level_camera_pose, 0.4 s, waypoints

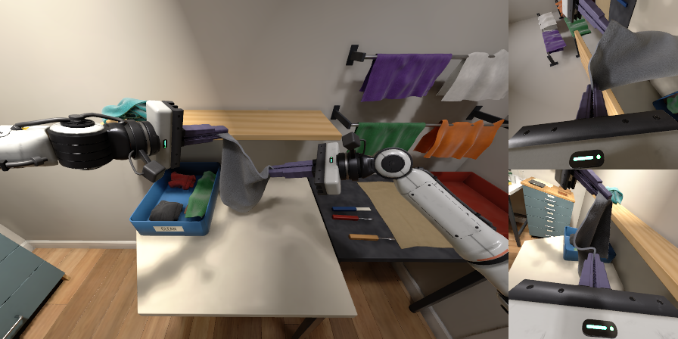R 57 298 376, -86 37 36, 29 -23 93, 3. L -85 192 407, 66 25 71, -29 95 -7, 3. Base. Head 0 38. Camera 577, 0 61 79, 100 0 0
R514575344414537536529477593003 L479548352566525571471595493003 B500500500 E500500

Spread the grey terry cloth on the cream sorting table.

R518574346418545535525475593000 L479550352563535569478594473001
